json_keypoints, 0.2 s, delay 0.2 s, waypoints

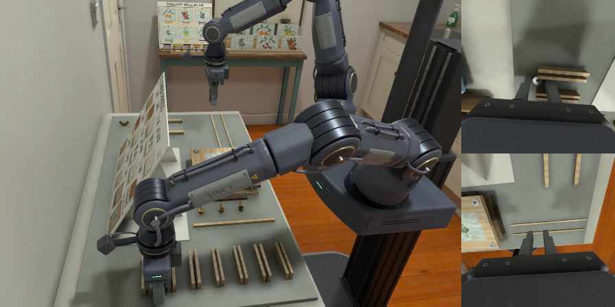R 449 -270 159, 0 -1 -100, 1 -100 1, 20. L 637 349 25, 0 0 -100, 0 -100 0, 31. Base. Camera 619 835 656, -18 -83 -53, -98 17 7
{"right": {"points": [449.0, -269.2, 279.3, 448.6, -249.7, 159.2, 448.9, -290.0, 159.4]}, "left": {"points": [636.7, 349.1, 145.5, 637.0, 323.5, 25.5, 636.8, 374.3, 25.5]}, "base": [0.0, 0.0, 0.000]}

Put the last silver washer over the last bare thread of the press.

{"right": {"points": [449.4, -269.0, 279.3, 449.0, -249.5, 159.2, 449.2, -289.8, 159.4]}, "left": {"points": [636.6, 349.9, 142.7, 636.8, 338.8, 22.8, 636.7, 358.8, 22.6]}, "base": [0.4, 0.1, 0.000]}
